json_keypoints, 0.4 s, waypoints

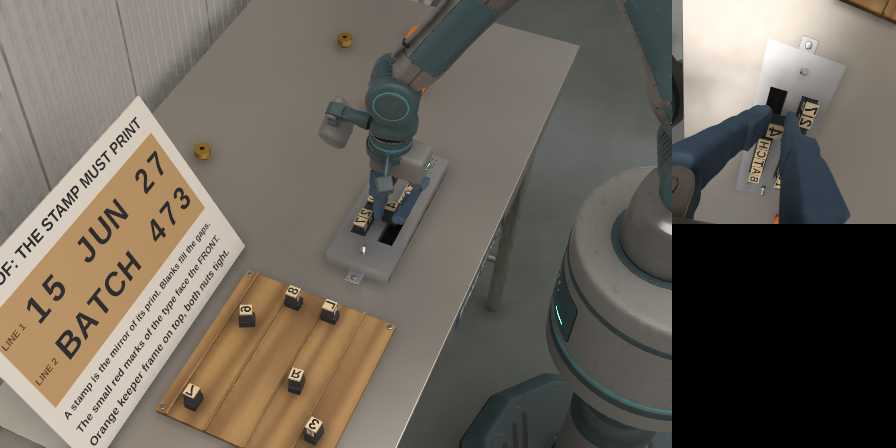R 461 -44 63, 2 0 -100, 94 -33 2, 17. Base. Camera 446 913 1129, 6 -65 -76, -100 -10 0
{"arm": {"points": [458.7, -43.7, 183.1, 443.2, -37.9, 62.8, 478.3, -50.0, 63.5]}, "base": [0.0, 0.0, 0.000]}

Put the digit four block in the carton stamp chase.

{"arm": {"points": [451.0, -43.4, 175.1, 437.9, -38.3, 54.8, 468.3, -48.9, 55.4]}, "base": [-0.7, -0.2, 0.000]}
